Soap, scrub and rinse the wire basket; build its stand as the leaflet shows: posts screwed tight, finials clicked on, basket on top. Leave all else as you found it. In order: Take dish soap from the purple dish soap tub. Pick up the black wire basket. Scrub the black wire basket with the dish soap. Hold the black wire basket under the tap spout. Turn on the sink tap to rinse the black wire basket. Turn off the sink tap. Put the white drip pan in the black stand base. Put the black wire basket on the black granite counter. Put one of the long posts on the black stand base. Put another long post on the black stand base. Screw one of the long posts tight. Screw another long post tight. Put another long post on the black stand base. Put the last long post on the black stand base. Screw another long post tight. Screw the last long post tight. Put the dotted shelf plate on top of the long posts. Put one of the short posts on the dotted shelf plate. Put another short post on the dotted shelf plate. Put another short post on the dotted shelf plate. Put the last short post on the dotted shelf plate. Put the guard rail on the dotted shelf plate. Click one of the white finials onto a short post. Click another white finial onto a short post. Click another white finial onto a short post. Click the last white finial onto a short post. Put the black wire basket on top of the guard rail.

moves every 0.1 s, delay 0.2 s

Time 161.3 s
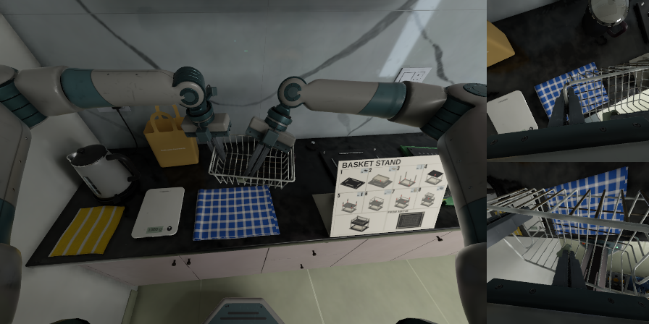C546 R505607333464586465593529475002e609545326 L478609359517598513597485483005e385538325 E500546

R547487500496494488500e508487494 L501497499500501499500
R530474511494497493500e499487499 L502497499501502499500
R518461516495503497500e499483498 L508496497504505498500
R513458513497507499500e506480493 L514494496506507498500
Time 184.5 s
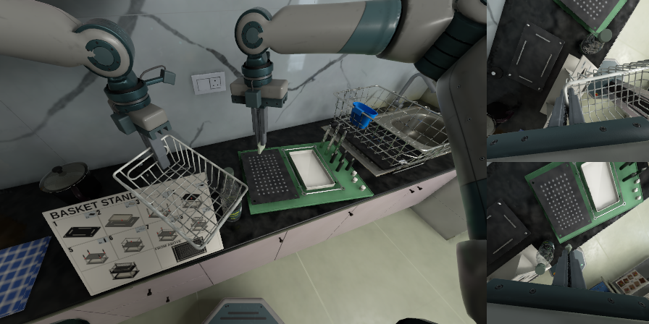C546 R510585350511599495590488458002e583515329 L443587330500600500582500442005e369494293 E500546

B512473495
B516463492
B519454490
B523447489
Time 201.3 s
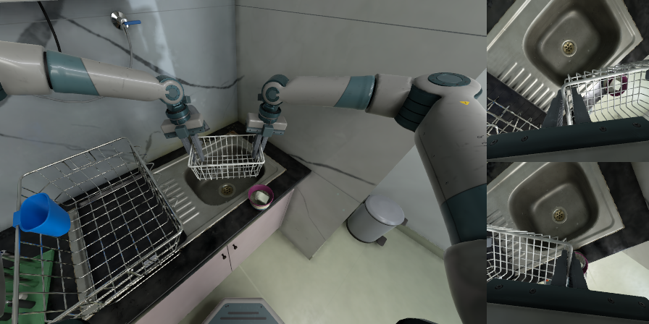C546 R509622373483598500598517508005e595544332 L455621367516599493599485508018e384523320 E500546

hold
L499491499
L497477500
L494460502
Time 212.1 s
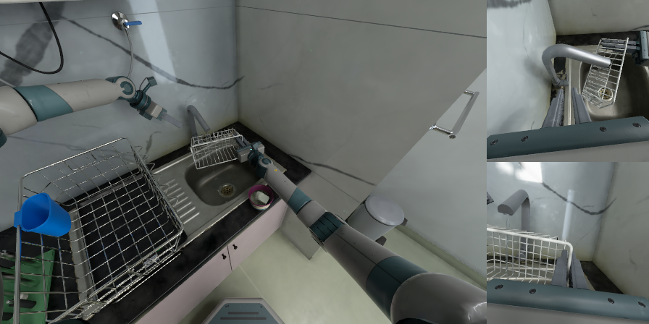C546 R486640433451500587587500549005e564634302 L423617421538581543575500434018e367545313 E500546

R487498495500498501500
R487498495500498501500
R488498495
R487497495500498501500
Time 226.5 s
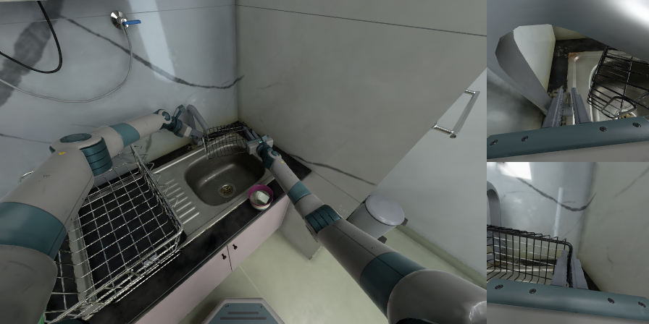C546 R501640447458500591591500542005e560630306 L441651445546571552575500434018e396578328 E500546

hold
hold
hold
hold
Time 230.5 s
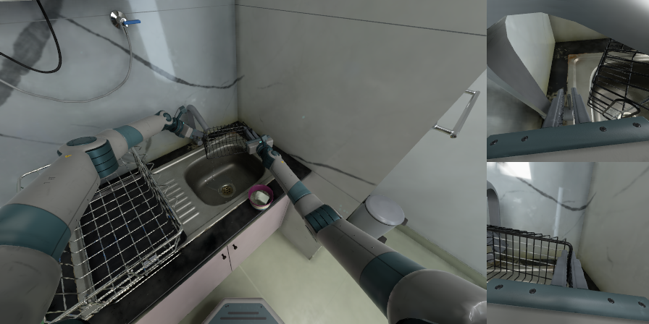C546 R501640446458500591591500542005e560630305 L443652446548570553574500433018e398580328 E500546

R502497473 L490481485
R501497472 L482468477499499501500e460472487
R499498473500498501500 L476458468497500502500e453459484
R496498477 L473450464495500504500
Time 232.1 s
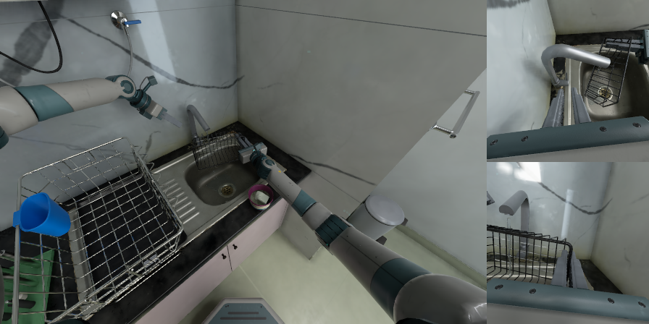C546 R489640431452500588588500548005e568635300 L423617421538582543574500433018e367546313 E500546

R486498495500498501500
R486498495500498501500
R487498495
R486498495500498501500
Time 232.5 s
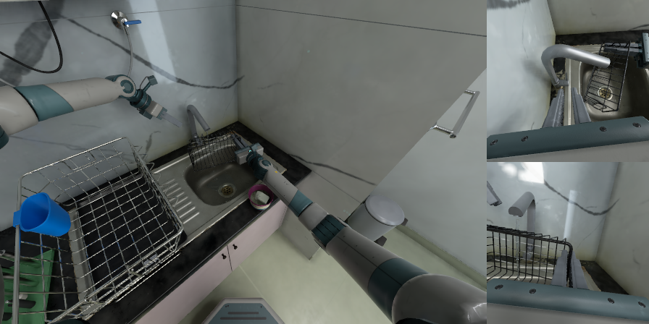C546 R484640430450500587587500550005e565635300 L423616422538582543574500433018e367546313 E500546

R486498494
R486498494500498501500 L501498498
R487498494499498501500
R487498495
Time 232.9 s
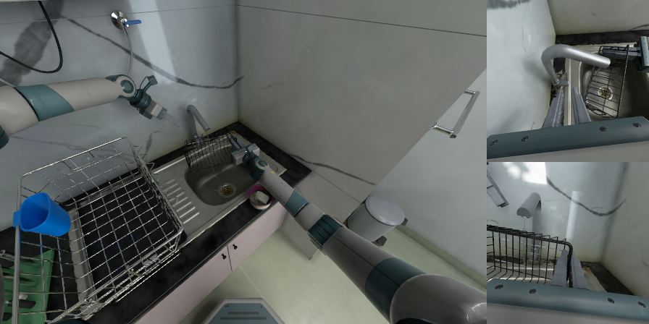C546 R479640428448500586586500552005e563636300 L423616422538582543574500433018e367546313 E500546

R487497495500498501500
R486498495500498500500
R486497495500498500500
R486498495500498501500
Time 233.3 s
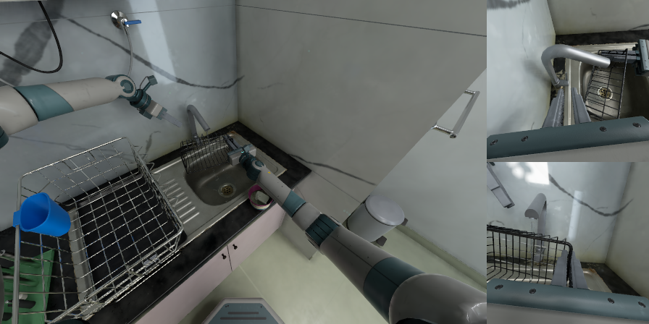C546 R474640427446500584584500554005e560635301 L423616421538582543574500433018e367546313 E500546

R486498495500498501500
R488498495500498501500
R490497495
R497497497
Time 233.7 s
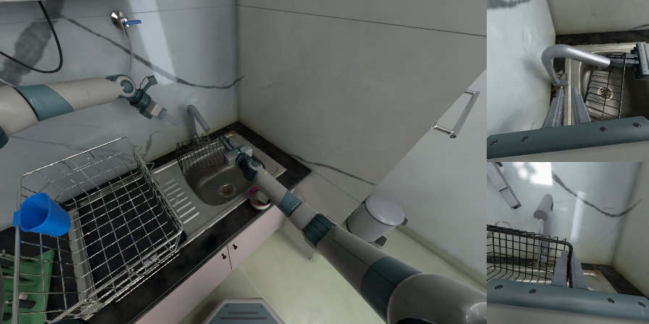C546 R469640426445500583583500555005e558635301 L423616421538582543574500433018e367546313 E500546

R506497500
R514498502500501501500
R518498503500502501500
R519498503500503501500
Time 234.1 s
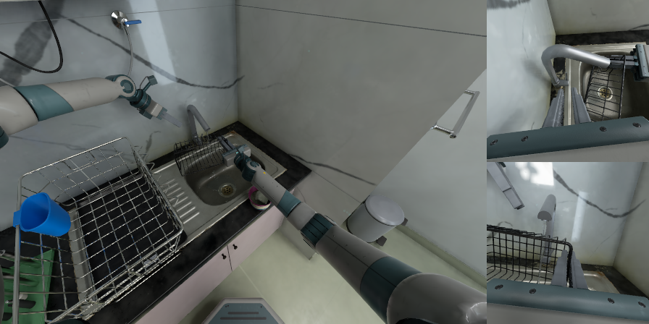C546 R470639426444500583583500556005e559635301 L423616421538582543574500433018e367546313 E500546

R519498503
R519498503499503501500
R519498504
R519498504500502501500
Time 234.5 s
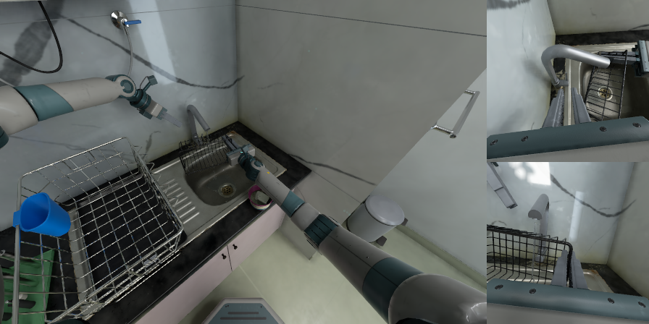C546 R475640427447500585585500553005e561635300 L423616421538582543574500433018e367546313 E500546

R518498503500502500500
R519498503500502500500
R519498503500503501500
R519498503 L504504503501500499500
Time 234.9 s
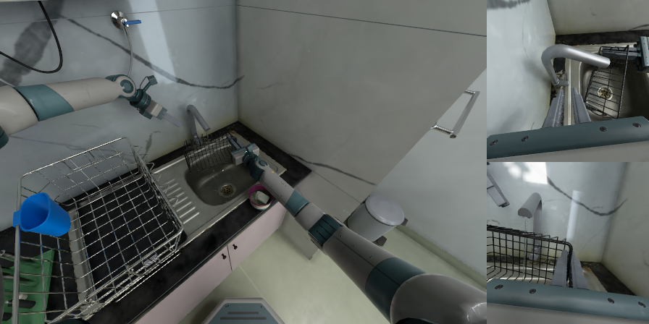C546 R481640429449500586586500551005e565635300 L423616421538582543574500433018e367546313 E500546

R519498503500502501500 L509514509502500498500
R519498504500503501500 L516527518504500497500
R519498504e507497502 L522538524505500496500
R519499504500503501500e507498502 L524544529506500495500
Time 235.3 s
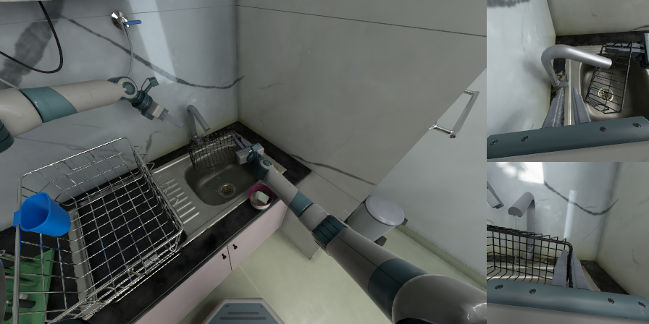C546 R487639430451500587587500549005e567636300 L425620424540580544574500433018e369549316 E500546

R519498504e508497502 L525546530507499494500
R519498503500502501500e505499500 L525545529507499494500
R519497503500502500500e504500499 L524542527506499495500
R519497503500502500500e503500499 L521536524505499497500
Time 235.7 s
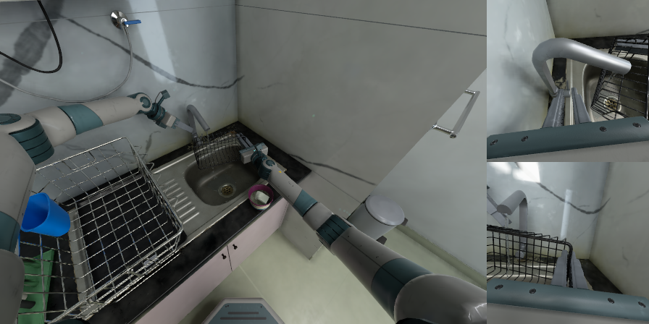C546 R493640432453500588588500547005e570635300 L433635434545575549574499433018e378563321 E500546

R519497503500502501500e502500499 L519530520
R518498503500503501500e502500499 L516524517
R518498503e502500499 L515520514
R514498502500502501500 L511515509
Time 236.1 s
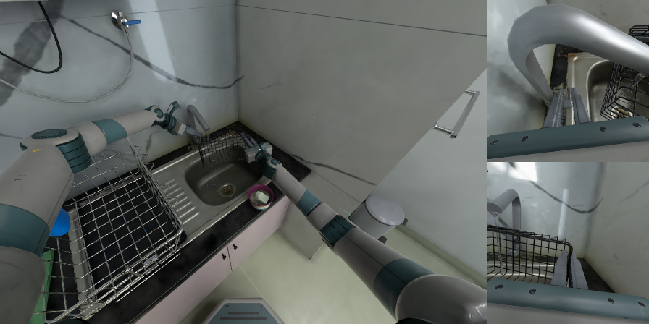C546 R499640433456500590590500544005e573635299 L439647442547572552574500433018e390574326 E500546

R510497501 L507508505
hold
hold
hold
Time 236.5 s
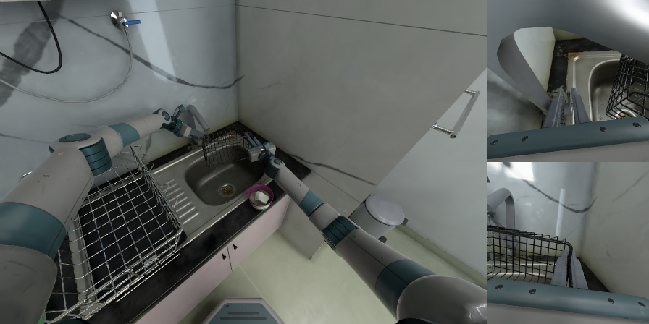C546 R502640434457500590590500543005e574635299 L441651445547571552575500433018e396578328 E500546

hold
hold
hold
R500499499
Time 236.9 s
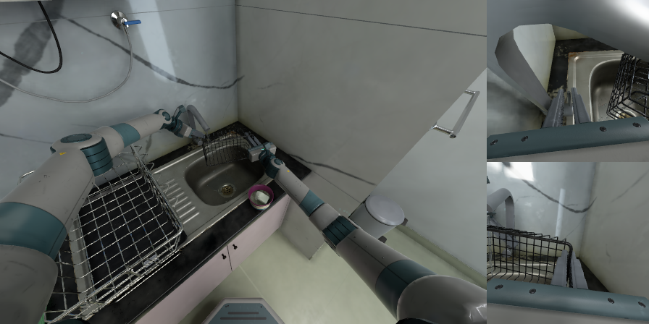C546 R502640434457500590590500543005e574635299 L441651445546571552575500434018e396578328 E500546

hold
R499499499
R500498499
hold
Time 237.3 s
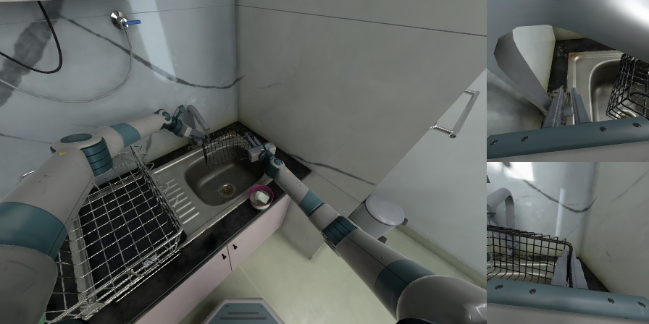C546 R502640434457500590590500543005e573635299 L442651445546571552575500434018e396578328 E500546

hold
hold
hold
hold
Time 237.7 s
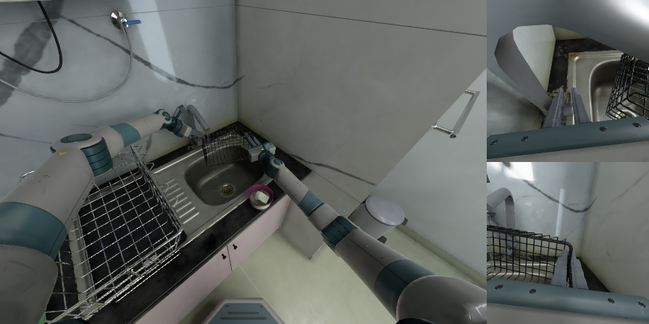C546 R502640434457500590590500543005e573635299 L441651445546571552575500434018e396578328 E500546

L501498497500500500482
hold
hold
hold
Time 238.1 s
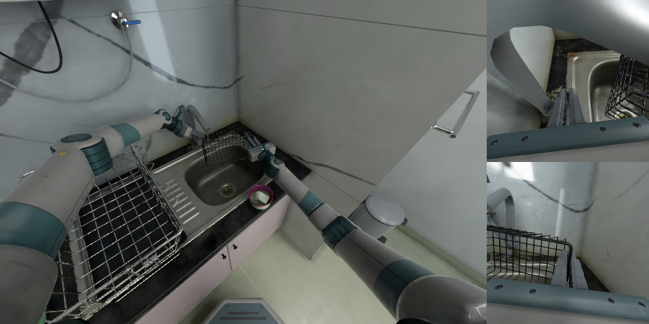C546 R502640434457500590590500543005e573635299 L442651445546571552574501433008e396578328 E500546

hold
hold
hold
L498497497498499500500
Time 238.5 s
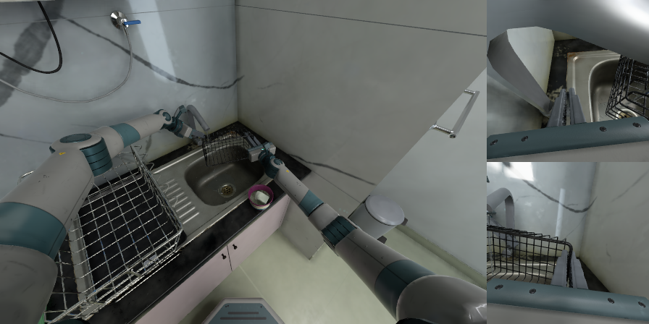C546 R502640434457500590590500543005e573635299 L442651445546571553574502433008e396578328 E500546

L495496495496499502500
L492495492493499503500
L489494490492498505500
L486494487492498505500
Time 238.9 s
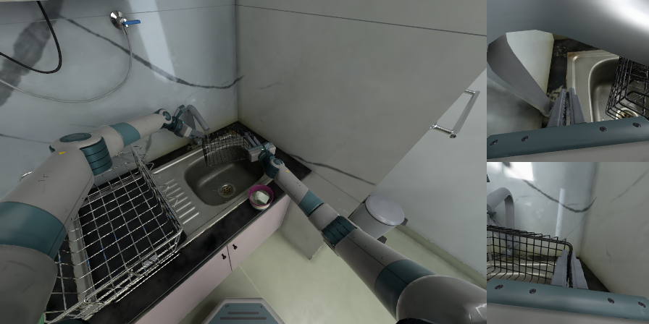C546 R502640434457500590590500543005e573635298 L441651444545573551573502432008e396576328 E500546

L484495486492498505500
L485497487493497505500
L484499486493498503500
L486500489
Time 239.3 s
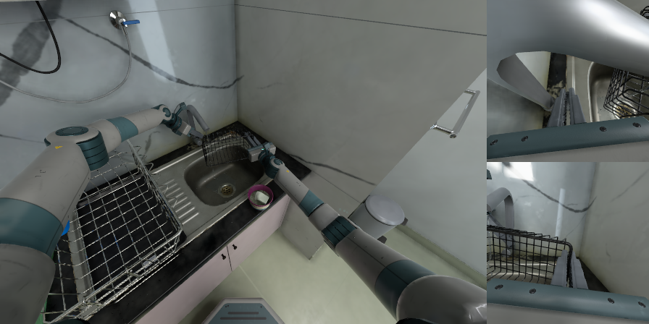C546 R502640434457500590590500543005e573635298 L438650442540579547574502433007e395572329 E500546

L489501490
hold
hold
hold
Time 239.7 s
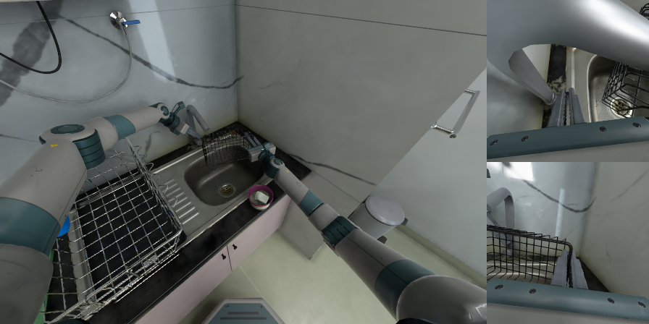C546 R502640434457500590590500543005e573635298 L437649440540580544574500433007e394571329 E500546

hold
hold
hold
L493501495498500502500
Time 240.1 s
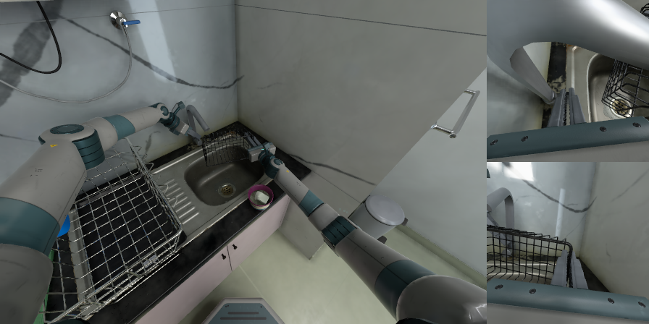C546 R502640434457500590590500543005e573635298 L437649440540580544574500433007e394571329 E500546

hold
hold
hold
hold
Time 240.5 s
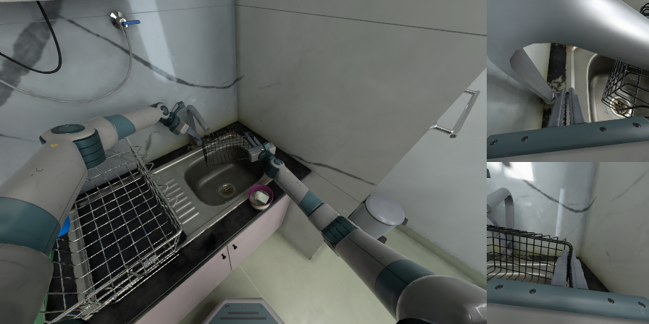C546 R502640434457500590590500543005e573635298 L436649440540581544574500433007e394571329 E500546

hold
hold
hold
hold
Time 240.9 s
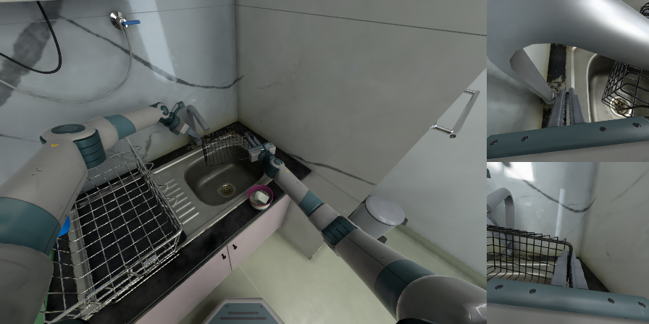C546 R502640434457500590590500543005e573635298 L436649440540581544574500433007e394571329 E500546

R506495496496500499500 L493501495498499502511
R513494493490500498500
R523494489484500496500
R530499486480499495500 L501496497
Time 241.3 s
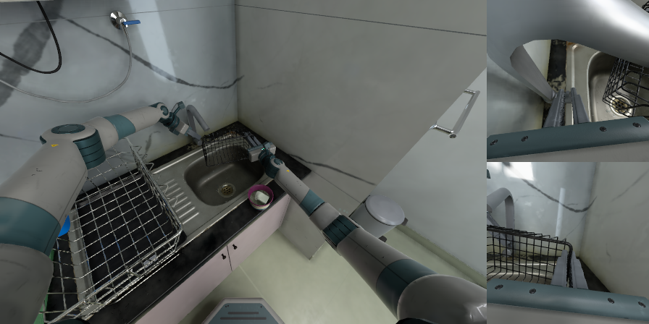C546 R503639433457503590590501543005e579632301 L435650439539582543575500433018e394571329 E500546

R536502484477499493500 L497487492
R537502483476499493500 L492476485e479480493
R533500482476500493500 L485465473
R527498482476500493500 L482460461
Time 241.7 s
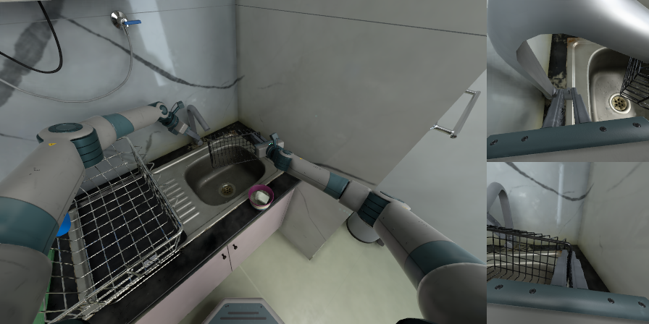C546 R512638429458526587590504543005e601609311 L434648438538582543575500433018e391568328 E500546

R518498482476500493500 L482461450499500500500
R510497483476500493500 L484464444499500501500
R501498483476501494500e492435527 L485467442498501501500e456467465
R494498484476501494500 L487469443498501501500
